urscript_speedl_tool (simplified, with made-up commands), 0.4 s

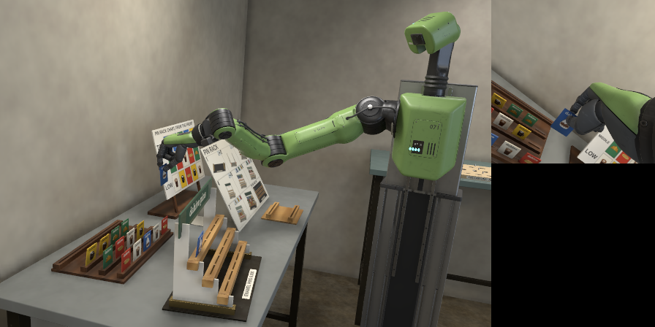R -212 323 1229, -30 94 18, -91 -34 23, 0, tips 21 48 121, 21 60 126, 5 34 76, -9 33 67. Base. Camera 552, 2 23 97, 100 -7 0

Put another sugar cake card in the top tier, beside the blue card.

speedl(in_tool([-0.025, -0.007, -0.214, -0.01, 0.06, 0.02]), a=5)
rq_move(255)
set_thumb([0.000, 0.000, 0.000])
set_index([0.000, 0.000, 0.000])
set_middle([0.000, 0.000, 0.000])
set_ring([0.000, 0.000, 0.000])
set_base([0.000, 0.000, 0.000])
